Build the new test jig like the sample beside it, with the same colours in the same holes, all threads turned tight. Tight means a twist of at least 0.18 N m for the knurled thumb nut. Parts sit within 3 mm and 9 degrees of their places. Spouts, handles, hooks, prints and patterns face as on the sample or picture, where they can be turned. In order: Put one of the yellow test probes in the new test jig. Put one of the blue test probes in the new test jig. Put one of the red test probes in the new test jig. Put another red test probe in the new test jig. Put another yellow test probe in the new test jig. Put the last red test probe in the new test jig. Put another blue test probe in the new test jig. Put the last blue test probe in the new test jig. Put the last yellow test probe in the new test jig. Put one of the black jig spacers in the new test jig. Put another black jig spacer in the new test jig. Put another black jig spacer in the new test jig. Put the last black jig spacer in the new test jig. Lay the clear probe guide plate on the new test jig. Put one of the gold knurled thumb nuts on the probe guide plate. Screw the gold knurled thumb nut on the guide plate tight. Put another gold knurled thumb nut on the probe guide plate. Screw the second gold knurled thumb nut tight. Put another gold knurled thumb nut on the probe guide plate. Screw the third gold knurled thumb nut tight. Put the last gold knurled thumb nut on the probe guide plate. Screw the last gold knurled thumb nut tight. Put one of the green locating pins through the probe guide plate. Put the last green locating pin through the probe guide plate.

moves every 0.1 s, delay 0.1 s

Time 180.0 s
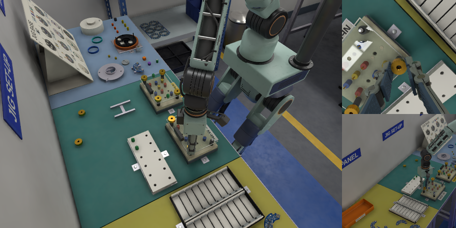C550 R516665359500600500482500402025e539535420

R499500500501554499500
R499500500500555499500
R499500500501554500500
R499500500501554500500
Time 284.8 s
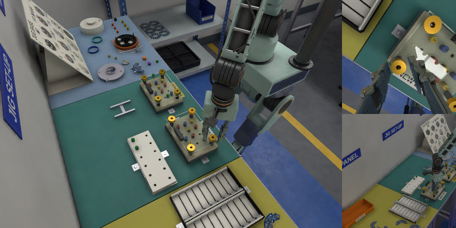C550 R536665369500600500400500509037e562526416

R500500500500446500500
R500500500500446500500
R500500500500446500500e490501506
R500500500500446500500
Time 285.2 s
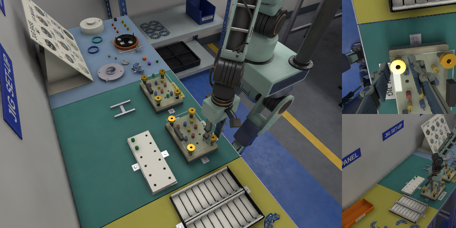C550 R536665369499600500424500434037e557526419

R500500500500446500500
R500500500500447499500
R500500500500446499500
R500500500500446500500
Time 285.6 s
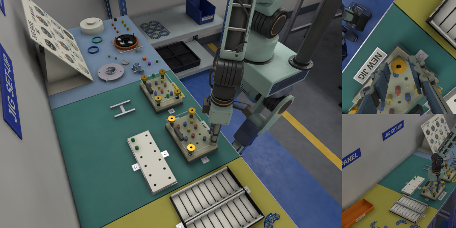C550 R536665369500600500495500400037e552527422

R500500500499450500463
R500500500499469500500
R500500500500489500500
hold
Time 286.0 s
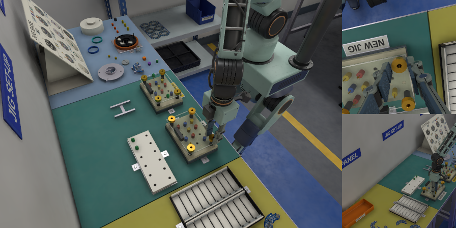C550 R536665369500600500551500414026e547528425

hold
hold
hold
hold
R500500501500522500500e509497495
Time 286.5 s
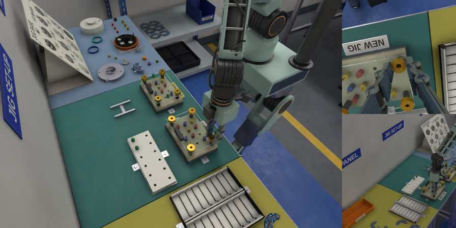C550 R536665369500600500551500414025e546528425

R500500501500544500500
R500500501500554500500
R499500501500554500500
R499500501500554500500
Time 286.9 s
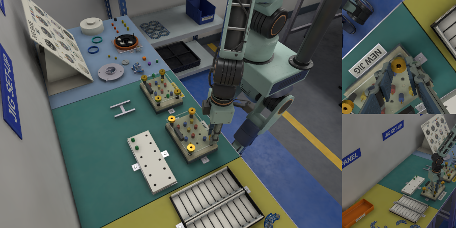C550 R536665369500600500492500400025e551527423

R499500501500554500500
R499500501500554500500
R500500501500554500500
R500500500500554500500
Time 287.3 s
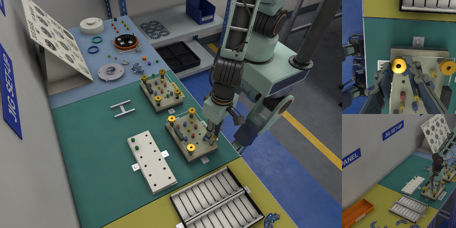C550 R536665369500600500423499437025e557526420

R500500500500554500500
R500500500500553499500
R500500500500553499500
R500500500500554499500
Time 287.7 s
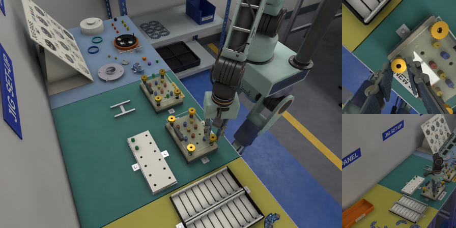C550 R536665369499600500401499512025e562525417

R500500500500554499500
R500500499500554499500
R499499499500553500500
R499499499500554500500
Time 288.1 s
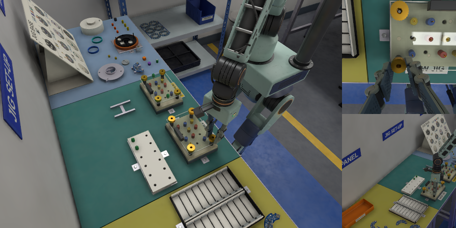C550 R537665369500600500440500580025e567526414

R499499499500554500500
R499499499500553500500
R499499499500554500500
R499499499500554501500
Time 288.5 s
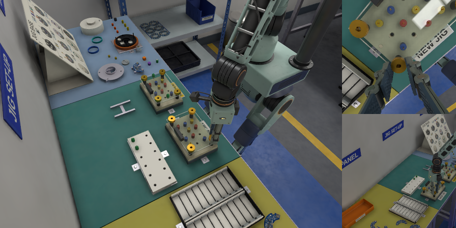C550 R537665368500600500515500599025e571526411

R499499499500554501500e517504490
R498499499500553501500
R498499499500553501500
R498499500500553501500
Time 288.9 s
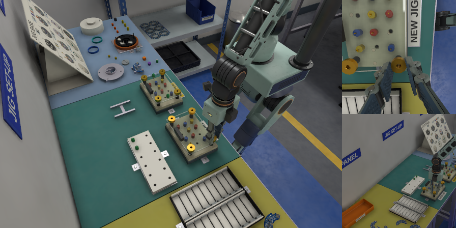C550 R537665368500600500582500558025e578528407

R498499500500551501500
R498499500500534500500
R499499500501516500500
hold
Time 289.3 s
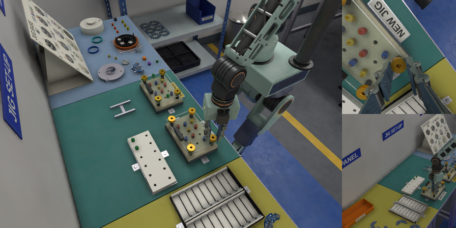C550 R536665368500600500600500501025e583529404

R499499500
R499499500500501501500
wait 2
R499499500500517501500
R498499500500533501500
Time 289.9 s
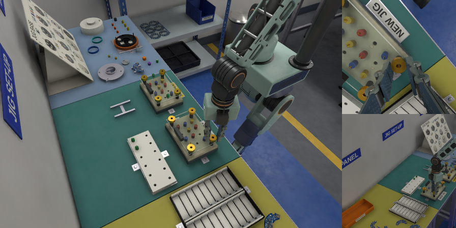C550 R536665368500600500600500499025e583529403

R498499500500540501500
R498499500500541501500
R498499500500541501500
R498499500500539501500e517509489
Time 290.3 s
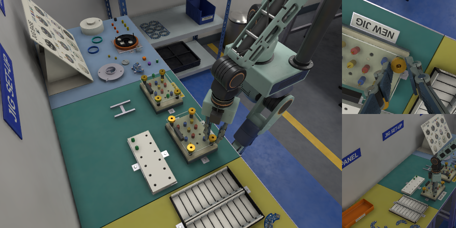C550 R536665368500600500587500450027e587531401

R499499501500527501500e517509489
R499499501500515501500
hold
hold
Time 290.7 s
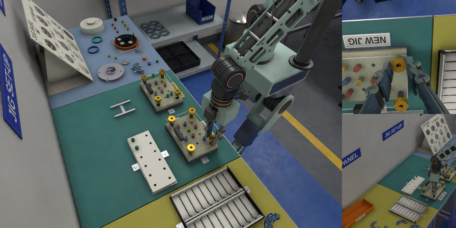C550 R536664368500600499562500422026e593534397

R499500501501502500511
hold
R500500500
R501500500500501500500
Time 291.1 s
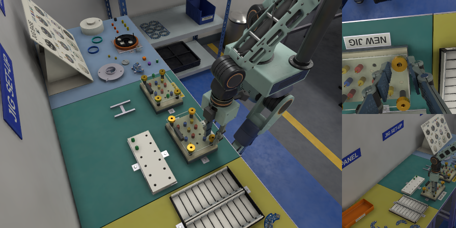C550 R535664368500600500560500420037e593534397

R501499500500499500500
R500493500500493500500
R500488501500485500500
R497487508500478500500
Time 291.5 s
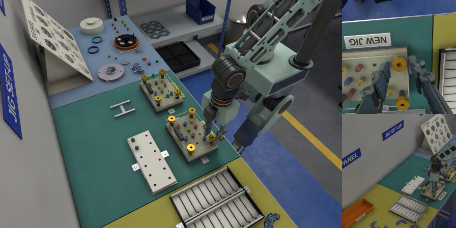C550 R536663368500600500563500422037e593533398

R493489516500474500500
R489494523500469499500
R487498528500463499500
R486500529500461500500
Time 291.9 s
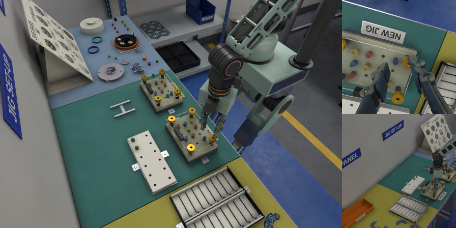C550 R533659374500600500588500452037e588528406

R486500529500461500500
R486500529500460500500
R485500529500460500500
R486500529501461500500
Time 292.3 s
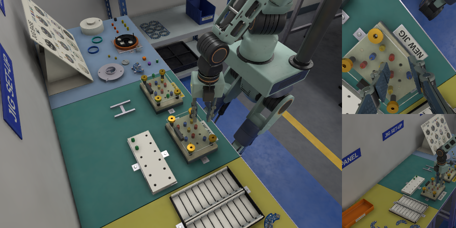C550 R527659387500600499600500509037e579523414

R487500528501462500500
R489500522500469500500
R492501515500479500500
R497501508501489500500
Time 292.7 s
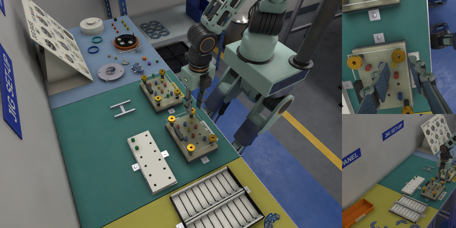C550 R521659398500600499581500559037e572521421

R499501503
R500501500500499500500
hold
hold
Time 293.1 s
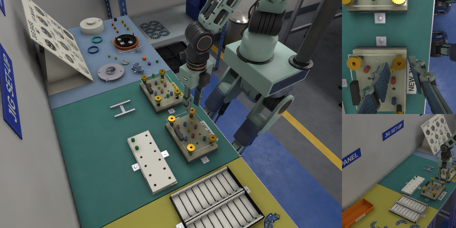C550 R520659401500600500574500567037e571521422

hold
R501505499
R501511499
R501513499e497506488
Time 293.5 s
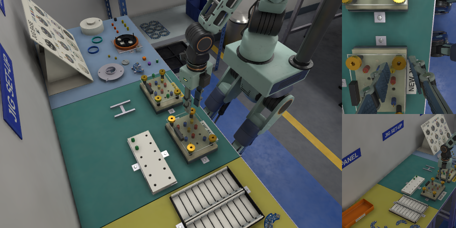C550 R520661400500600500574500567037e570521421

R501511500
R500506500
hold
hold
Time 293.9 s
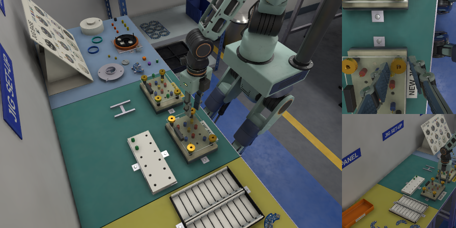C550 R520665400500600500574500567037e569524417

R500499500500500500463
hold
R500500500
hold
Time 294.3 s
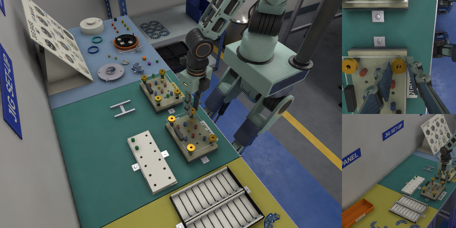C550 R520664400500600500574500567026e569524417

hold
hold
hold
hold
R500500500500520500500
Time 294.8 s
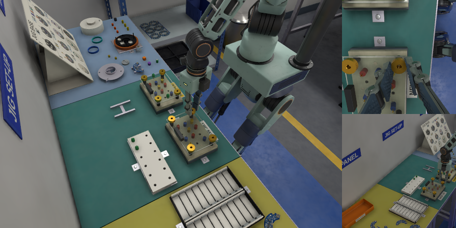C550 R520664400500600500574500567025e569524417

R500500500500536500500
R500500500500530500500
R500500500500516500500
R500500500500507500500
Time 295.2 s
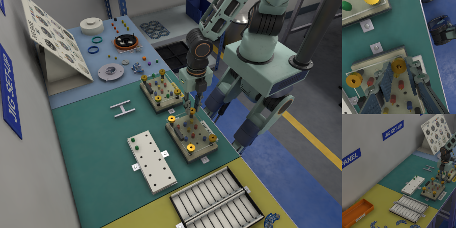C550 R520664400500600500593500537025e570524415

hold
hold
R500500500500503500511
hold
hold
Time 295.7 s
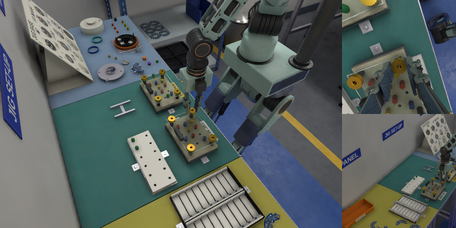C550 R520664400500600500594500535026e571524415

hold
R500496500
R500490500
R494487496500499500488
